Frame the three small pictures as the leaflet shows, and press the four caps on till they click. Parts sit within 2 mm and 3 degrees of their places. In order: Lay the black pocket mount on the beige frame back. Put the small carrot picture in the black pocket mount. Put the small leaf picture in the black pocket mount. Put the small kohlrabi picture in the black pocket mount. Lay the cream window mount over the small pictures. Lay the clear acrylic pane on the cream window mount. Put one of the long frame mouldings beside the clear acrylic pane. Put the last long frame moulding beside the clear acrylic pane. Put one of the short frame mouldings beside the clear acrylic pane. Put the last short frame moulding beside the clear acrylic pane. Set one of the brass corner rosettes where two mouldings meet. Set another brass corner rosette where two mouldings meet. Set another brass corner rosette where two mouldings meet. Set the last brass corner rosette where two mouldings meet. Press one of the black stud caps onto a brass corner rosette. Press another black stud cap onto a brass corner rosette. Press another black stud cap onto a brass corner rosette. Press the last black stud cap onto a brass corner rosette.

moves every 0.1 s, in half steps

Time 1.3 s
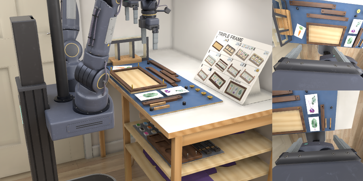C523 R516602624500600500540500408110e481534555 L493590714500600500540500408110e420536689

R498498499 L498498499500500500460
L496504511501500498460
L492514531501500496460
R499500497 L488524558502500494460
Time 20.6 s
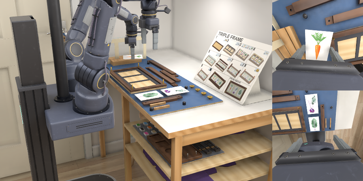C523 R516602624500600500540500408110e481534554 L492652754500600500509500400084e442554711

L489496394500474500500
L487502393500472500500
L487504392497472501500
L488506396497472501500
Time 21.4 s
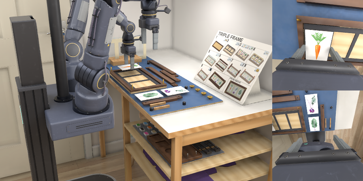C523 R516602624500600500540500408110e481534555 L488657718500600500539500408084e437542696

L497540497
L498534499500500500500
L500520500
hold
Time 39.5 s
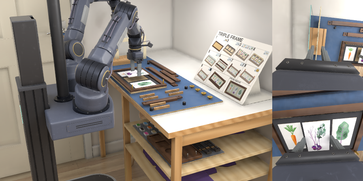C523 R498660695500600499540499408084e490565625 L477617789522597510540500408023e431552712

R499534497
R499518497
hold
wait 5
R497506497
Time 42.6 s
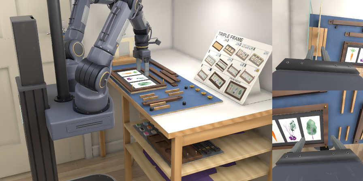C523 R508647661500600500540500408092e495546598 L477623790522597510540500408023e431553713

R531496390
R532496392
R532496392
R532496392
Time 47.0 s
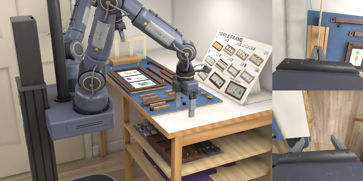C523 R547644537500600500540500408092e484538541 L477634790522597510540500408003e432555716

hold
hold
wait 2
L498478499
L498454499
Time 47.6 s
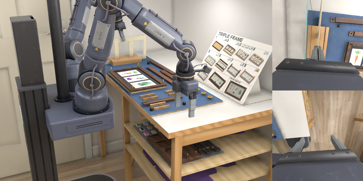C523 R547644537500600500540500408092e484538541 L477632790522597509540500408002e432555715

L499432497
L499422491500502500500
L507432462495516502500
L514450428490530504500
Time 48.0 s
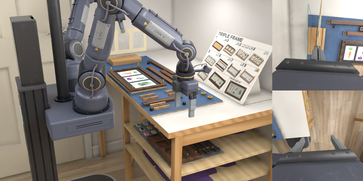C523 R547644537500600500540500408092e484538541 L478618786522597507535499406002e431551712

L520476407485540505500
L523498395483546504500
L522508397483546506500
L521506394483548506500
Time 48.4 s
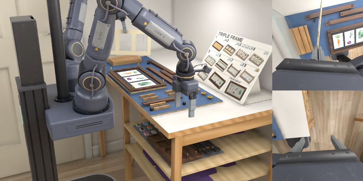C523 R547644537500600500540500408092e484538541 L483616765517598489504488401002e429547707

L519506400483546506500
L519506400483548506500
L517506403481548505500
L517506403481548505500
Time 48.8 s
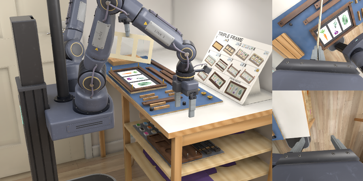C523 R547644537500600500540500408092e484538541 L487617743506596472469475408002e430545705

L517506403483546506500
L518506402483546506500
L516504405483546504500
L516504405483546504500
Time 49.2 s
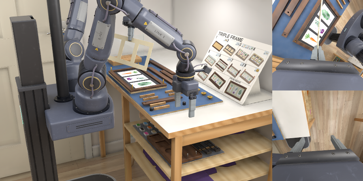C523 R547644537500600500540500408092e484538541 L491619722490591461441463428002e434545703

L517504403483546506500
L517506403483546506500
L517510410485542505500
L512514427488532504500
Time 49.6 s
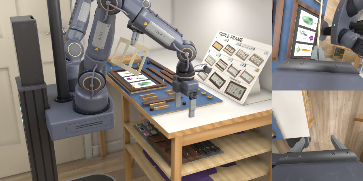C523 R547644536500600500540500408092e484538541 L495620702472585457423453457002e441547703

L506526453490520503500
L503536477496510500500
L500540494
L498534499
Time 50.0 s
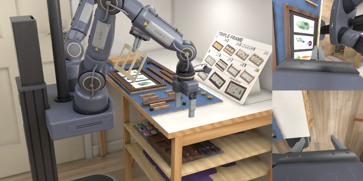C523 R547644536500600500540500408092e484538541 L497628695466583456420450467002e446549704

L497520501
hold
hold
hold
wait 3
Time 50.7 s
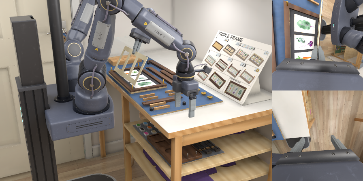C523 R547644536500600500540500408092e484538541 L497630695466583456420450467002e446550704

L496508499
L494516498
L494514500499500502500
L493508501
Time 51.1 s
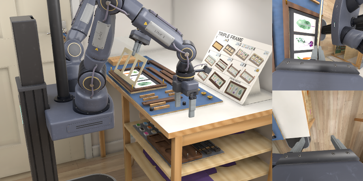C523 R547644536500600500540500408092e484538541 L496633695466583456420450467002e447551705

L496508499504500501500
L499508493506500502534
L500506494
hold
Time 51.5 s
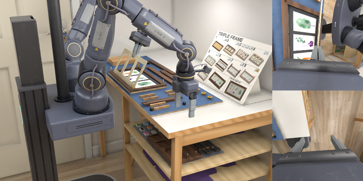C523 R547644536500600500540500408092e484538541 L496635694465584458421449466005e448551704

hold
hold
hold
L500500500
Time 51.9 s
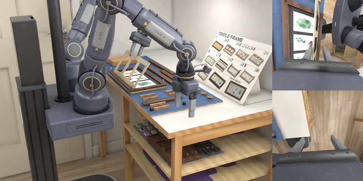C523 R547644536500600500540500408092e484538541 L496635694465584458421449466036e448551704

L509512504
L522526511
L531538515
L533544515
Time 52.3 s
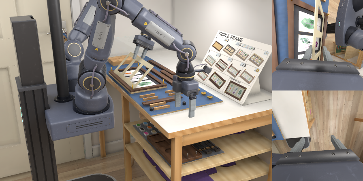C523 R547644536500600500540500408092e484538541 L501641697465584458421449466036e453555706

L531548515
L527552513
L524556510
L520556508
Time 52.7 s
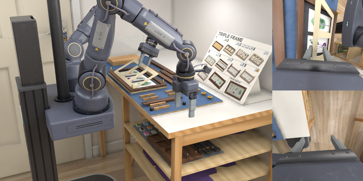C523 R547644536500600500540500408092e484538541 L508653699465583458421449466036e461564709

L512546507
L507534505
L509516504
L513504505
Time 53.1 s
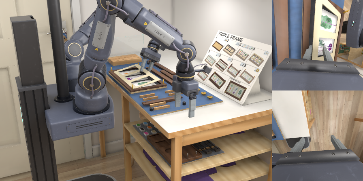C523 R547644536500600500540500408092e484538541 L510659701465584458421449466036e465569710

L515500506
L515500506
L517498507
L512498507
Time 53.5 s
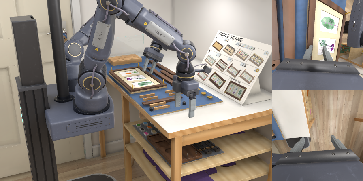C523 R547644536500600500540500408092e484538541 L514659702465584458421449466036e468572710

L507498505
hold
hold
hold
L497474501502500501488
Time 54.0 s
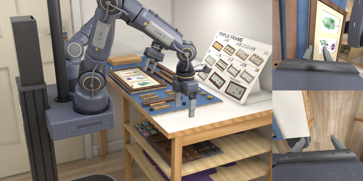C523 R547644536500600500540500408092e484538541 L515659703465584458421449466036e469573710

L495450507503498499500
L481440536506484496500
L466446568510470496500
L460454589513460494500
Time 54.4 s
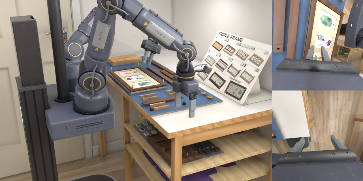C523 R547644536500600500540500408092e484538541 L511648710471586459424453454024e461565711

L458464593515456495500
L455466596516454493500
L457466597516454493500
L457466597516454493500
